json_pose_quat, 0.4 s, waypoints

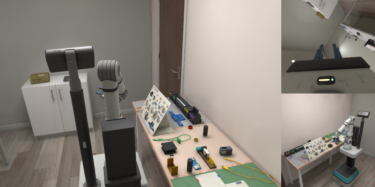R 486 67 358, 77 62 -14, -57 58 -58, 30. Base. Camera -907 49 900, 90 -18 -39, -21 -98 -3
{"arm": {"position": [0.486, 0.067, 0.358], "rotation": [0.657, -0.459, 0.598, 0.017], "gripper": 0.030}, "base": [0.000, 0.000, 0.000]}

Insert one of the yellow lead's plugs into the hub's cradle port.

{"arm": {"position": [0.480, -0.007, 0.352], "rotation": [0.614, -0.591, 0.505, -0.137]}}
